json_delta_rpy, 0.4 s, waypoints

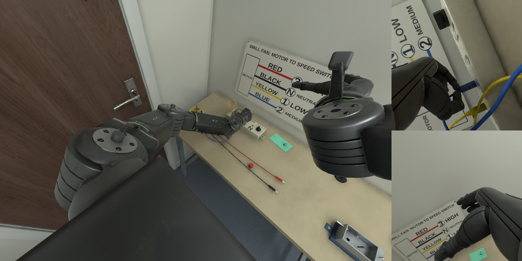R 482 70 471, 63 68 -37, 75 -65 10, 81, tips 13 -10 103, 18 89 104, 3 90 105, -11 90 102, -24 88 86. L 687 302 67, 65 66 -37, -73 68 -6, 0, tips 12 -32 90, 16 -45 92, 5 -38 54, -8 -36 49, -18 -35 44. Camera 101 53 658, 43 45 -79, 72 -69 0

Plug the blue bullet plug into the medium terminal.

{"right": {"position": {"x": 3.0, "y": 2.1, "z": -1.1}, "rotation": {"roll": -0.1, "pitch": 0.1, "yaw": 0.0}}, "left": {"position": {"x": 0.8, "y": 0.1, "z": 2.4}, "rotation": {"roll": 0.1, "pitch": 0.4, "yaw": 0.0}, "thumb": {"thumb_x": 4.0, "thumb_y": -14.0, "thumb_z": -8.0}, "index": {"index_x": 3.0, "index_y": 14.9, "index_z": -10.0}, "middle": {"middle_x": 0.0, "middle_y": 0.0, "middle_z": -0.1}, "ring": {"ring_x": -0.4, "ring_y": 0.1, "ring_z": -0.7}, "little": {"little_x": 0.4, "little_y": 0.1, "little_z": -0.8}}}
